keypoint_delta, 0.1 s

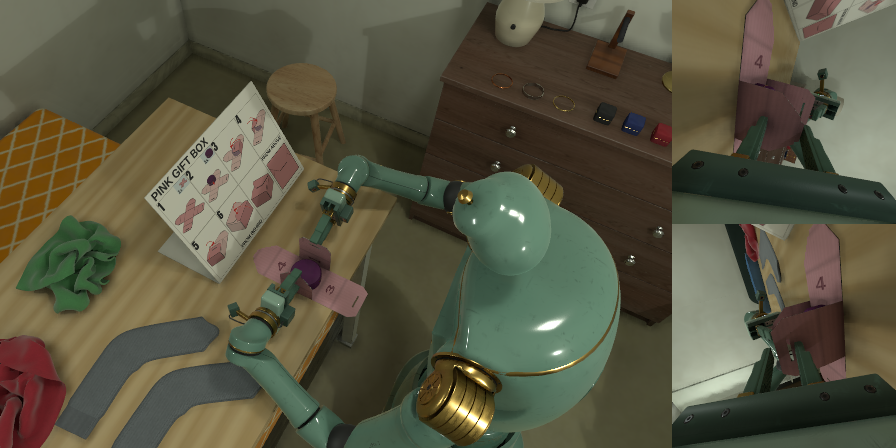R -6 1128 689, -45 26 -85, 12 96 23, 30. L -54 1153 591, 45 24 86, 11 -97 21, 46. Base. Camera 1226, 3 84 55, 100 -4 0

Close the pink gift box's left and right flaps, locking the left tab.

R500501500501497499500498498 L500507500500504500500504499 B500500500
